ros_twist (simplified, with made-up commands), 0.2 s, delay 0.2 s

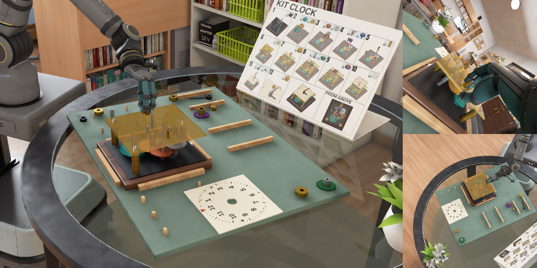R 543 -102 104, 25 -45 -86, 67 -56 49, 20, tips 13 23 104, 21 58 105, 5 52 105. Base. Camera 1066 -1062 649, -32 81 -49, 92 38 3

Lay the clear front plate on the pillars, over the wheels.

twist: {linear: {x: 0.000, y: -0.002, z: -0.037}, angular: {x: 0.01, y: 0.06, z: 0.00}}
gripper: {position: 0.005}
thumb: {thumb_x: 0.000, thumb_y: 0.000, thumb_z: 0.000}
index: {index_x: 0.000, index_y: 0.000, index_z: 0.000}
middle: {middle_x: 0.000, middle_y: 0.000, middle_z: 0.000}
cmd_vel: {linear: {x: 0.000, y: 0.000}, angular: {z: 0.00}}
